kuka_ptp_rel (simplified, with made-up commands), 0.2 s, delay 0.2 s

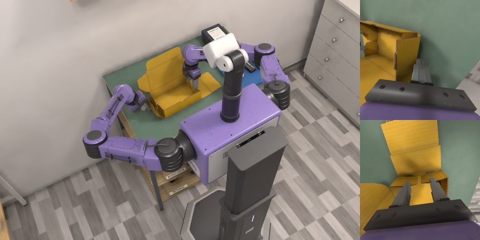R joints 76 35 95 90 -68 -105 -4, 534 -132 72, 1 1 -100, -100 -2 -1, 50. L joints 83 49 80 94 -54 -66 55, 525 138 62, 1 -49 -87, -2 87 -49, 0. Torso joints 743. Base. Camera -555 497 1475, 53 -26 -81, -52 -85 -6

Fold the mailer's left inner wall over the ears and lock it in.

R: PTP_REL {A1 -0.44, A2 -0.04, A3 0.60, A4 0.01, A5 -0.17, A6 -0.45, A7 0.15}
R: GRIP(52.2)
L: PTP_REL {A1 -4.86, A2 0.85, A3 3.40, A4 -1.26, A5 6.06, A6 2.90, A7 -8.55}
L: GRIP(46.2)
SET_base({forward 0.0, left 0.0, turn_left -0.04})
